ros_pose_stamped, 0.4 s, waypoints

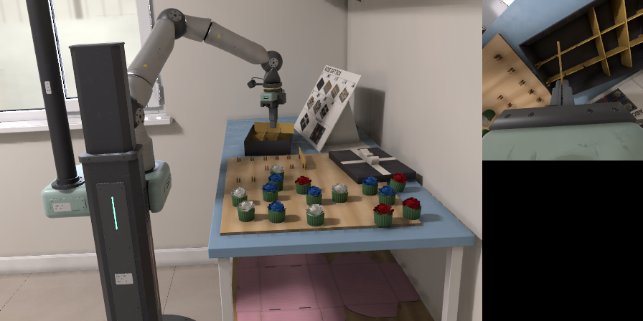R 361 -453 103, -1 0 -100, 87 -49 -1, 1. Camera -1297 -344 475, 96 1 -29, -1 -100 -6
pose: {position: {x: 0.3611, y: -0.4530, z: 0.1031}, orientation: {x: -0.863, y: -0.506, z: 0.002, w: 0.002}}
gripper: {position: 0.0010}

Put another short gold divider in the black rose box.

pose: {position: {x: 0.4192, y: -0.4394, z: 0.0931}, orientation: {x: -0.762, y: -0.647, z: 0.001, w: 0.001}}
gripper: {position: 0.0003}
